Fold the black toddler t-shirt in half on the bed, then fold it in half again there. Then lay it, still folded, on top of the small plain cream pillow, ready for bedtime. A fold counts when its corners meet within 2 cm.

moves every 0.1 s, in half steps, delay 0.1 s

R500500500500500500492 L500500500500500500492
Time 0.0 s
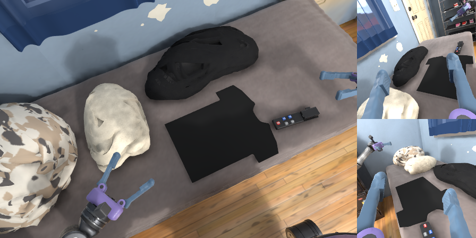C565 R604668354400507497500544590100e698668286 L462657290558507581580513442100e482688196

R488518486506496495500 L517522504495504504500
R471544465515490486484 L544556511486508510486
R459562454520486482500 L560578512484510513500
R458568451523484482493 L562582512484512513492
R460568453523486482500 L560584512481512513500
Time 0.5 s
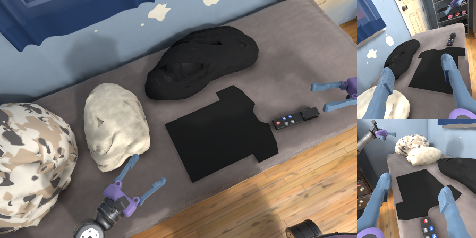C565 R598678347402517490497533594080e697669286 L471669292562519576576512436079e485690194

R460570455521486480493 L559586514481512513493
R462572456521486480500 L557586513484512513500
R464572458521486480493 L554588511484510513494
R465572459520488482500 L552588509484510513500
R467574460519488484493 L554588511485510511493
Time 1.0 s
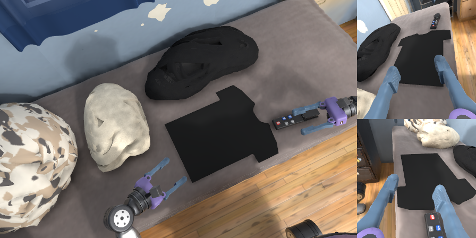C565 R586699333409539483487513598063e693673286 L488695296566540563566509425063e490693193

R465576459517488483500 L552588512485510511500
R466576462517488483494 L549588510485510511494
R467576463519488484500 L548588509485510511500
R469578464519488484500 L548590509485510511500
R477556474514492488500 L534566507489506509500
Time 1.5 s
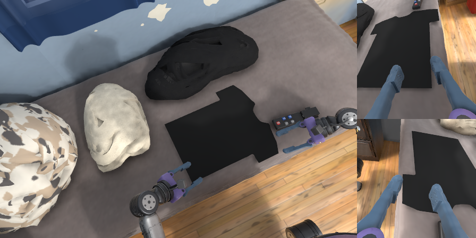C565 R578718323417553481477500597050e687677286 L501718299567553552558505419050e493695195

R491524489 L515528503
L503504500499500502500
hold
R500500500
R500514500 L499514502
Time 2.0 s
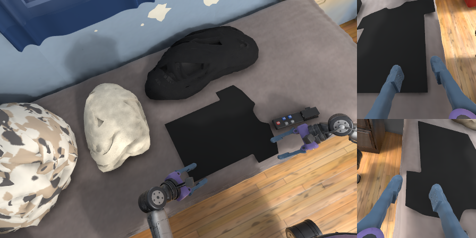C565 R576724321420557481475497597050e685679286 L504724299566557548557504418050e495695197

R500534500 L499534502
R502544501 L502542501
R500538503 L503536500
R500530500 L500530500
R500528500 L500528500
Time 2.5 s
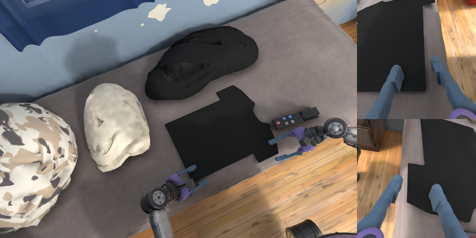C565 R576732321420557481475497597050e682682284 L504732299567557548557504418050e496696198

R500522500 L500520500
L500518500
hold
hold
R499516504504500498491 L498516503500498503491
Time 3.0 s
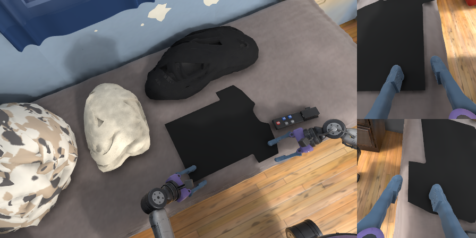C565 R576734321420556480475498597050e681682284 L504734299567556548557503418050e497696199

R499516509504500498483 L497516508500498503483
R496516512 L494516513
R496514524507502500481 L490516518504498505488
R494514525 L489514516
R494514525508504499490 L489514516503498507490
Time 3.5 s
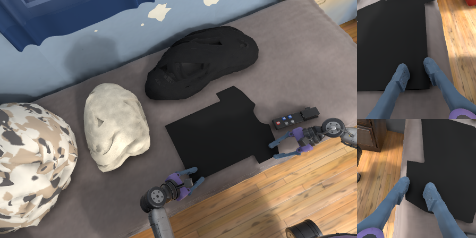C565 R576734322420556479473498596027e680683285 L504734300567556548556503417027e496695200

R494514523 L489514516
R494512523507502500490 L490514518502498504490
R495512521 L491514516
R495512521504502501495 L492512514502498504494
R495512518506502499495 L494512513502498504495
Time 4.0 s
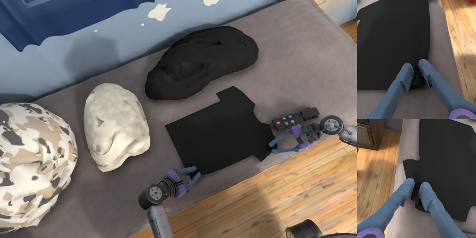C565 R575734325420557481474495596006e678683286 L502734303566557549556505418007e496695203

R496510517 L494512508
L497510505502498501500
hold
hold
hold
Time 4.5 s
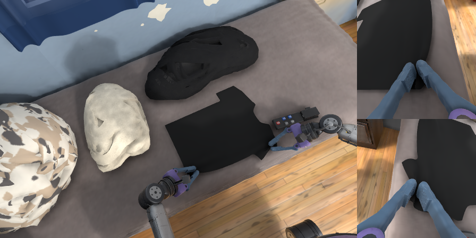C565 R575734326420557482474494596004e678683286 L501734304566557550557507418003e496695203

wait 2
R502482501500502500500 L501492496496500499500
R503454495496502499500 L504472491494500498500
R505434486494500498500 L508456486495500497500
R508432481494500498500 L508454479495500497500
R509436480496500499500 L511458474495500497500
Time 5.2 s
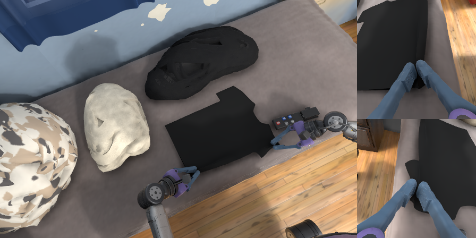C565 R575726325420557481475497597003e682680288 L502729302566557548557503418002e495695201

R510438475496500499500 L515458469497500498500
R512442472 L517458461
R513444470 L519460455
R515446469 L522462452
R513450470 L522464452
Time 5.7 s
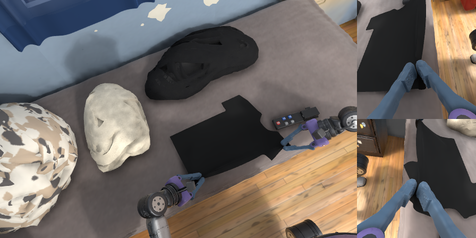C565 R578709318421558480475500597003e691672288 L506717293567558547557501418002e494696191

R508470481 L513478470
R502490494 L504494491
hold
L500502500498500499495
L500500500
